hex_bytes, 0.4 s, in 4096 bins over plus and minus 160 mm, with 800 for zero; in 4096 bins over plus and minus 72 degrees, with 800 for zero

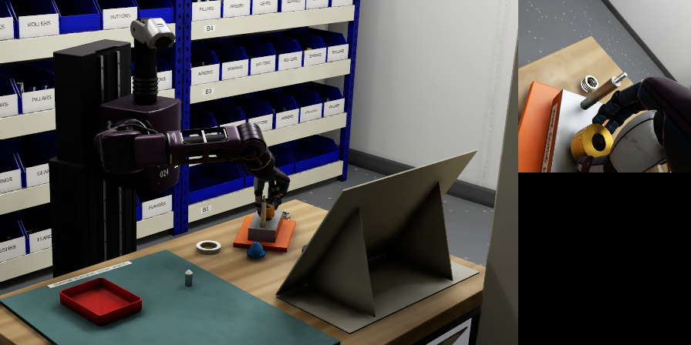R 46 684 1837, 1 100 0, 58 0 81, 32, tips 15 15 105, 21 59 106, 5 60 106, -8 36 48, -18 35 43. Base. Camera 759, 1 31 95, 100 -4 0

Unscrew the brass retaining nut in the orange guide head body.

7F67F280C806802C1B7B87F97C58037F48468018008368018017F68327FA7FD81C800800800
